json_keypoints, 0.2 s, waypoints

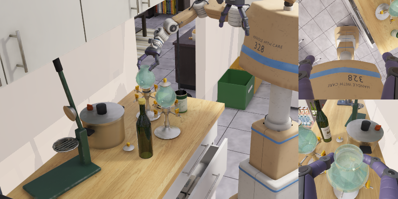R 393 -574 292, 75 43 -50, 50 -87 0, 45, tips 0 -30 145, 0 31 146. L 281 -43 606, 0 0 -100, 0 -100 0, 126, tips 0 75 146, 0 -74 147. Base. Camera 1338 1062 1082, -45 -77 -46, -85 53 -6
{"right": {"points": [303.4, -625.9, 352.5, 377.2, -546.1, 292.3, 409.4, -602.3, 292.2], "thumb": [0.0, -30.4, 145.4], "index": [0.0, 31.0, 145.9]}, "left": {"points": [281.2, -43.0, 726.1, 281.0, -115.8, 606.0, 281.0, 30.3, 606.3], "thumb": [0.0, 74.6, 146.0], "index": [0.0, -74.0, 146.6]}, "base": [0.0, 0.0, 0.000]}

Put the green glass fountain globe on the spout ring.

{"right": {"points": [302.8, -626.6, 345.0, 380.4, -553.3, 284.9, 405.2, -596.5, 284.8], "thumb": [0.0, 2.1, 132.6], "index": [0.0, -15.1, 124.0]}, "left": {"points": [281.1, -43.2, 726.1, 280.9, -116.0, 606.0, 280.9, 30.1, 606.3]}, "base": [-0.1, -0.1, 0.000]}
